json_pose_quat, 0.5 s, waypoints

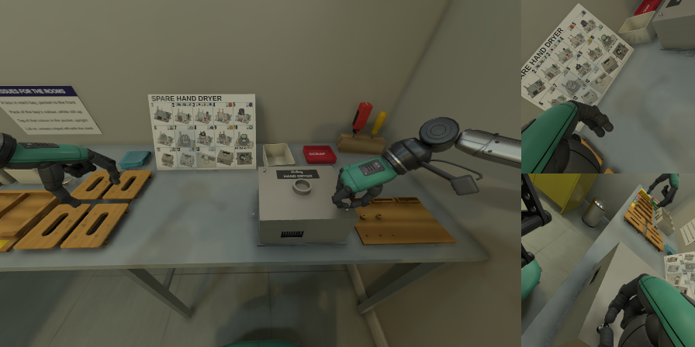R 408 -228 133, 2 3 -100, 1 100 3, 0, tips 17 34 106, 19 55 108, 7 45 66, -10 41 59, -22 41 53. L 424 358 198, 0 0 -100, -87 49 0, 64, tips 15 -8 125, 23 -86 126, 6 -87 126, -10 -41 66, -21 -39 60. Base. Camera 144 -3 483, 75 -3 -66, -3 -100 0
{"right": {"position": [0.408, -0.228, 0.133], "rotation": [0.009, 0.004, 1.000, 0.014], "gripper": 0.000, "thumb": [0.017, 0.034, 0.106], "index": [0.019, 0.055, 0.108], "middle": [0.007, 0.045, 0.066], "ring": [-0.010, 0.041, 0.059], "little": [-0.022, 0.041, 0.053]}, "left": {"position": [0.424, 0.358, 0.198], "rotation": [0.001, 0.507, -0.862, 0.002], "gripper": 0.064, "thumb": [0.015, -0.008, 0.125], "index": [0.023, -0.086, 0.126], "middle": [0.006, -0.087, 0.126], "ring": [-0.010, -0.041, 0.066], "little": [-0.021, -0.039, 0.060]}, "base": [0.000, 0.000, 0.000]}

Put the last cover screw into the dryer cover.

{"right": {"position": [0.408, -0.228, 0.127], "rotation": [0.012, 0.004, 1.000, 0.008], "thumb": [0.018, 0.038, 0.104], "index": [0.020, 0.051, 0.106], "ring": [-0.010, 0.041, 0.058], "little": [-0.021, 0.040, 0.054]}, "left": {"thumb": [0.015, -0.007, 0.125], "index": [0.023, -0.085, 0.126]}}
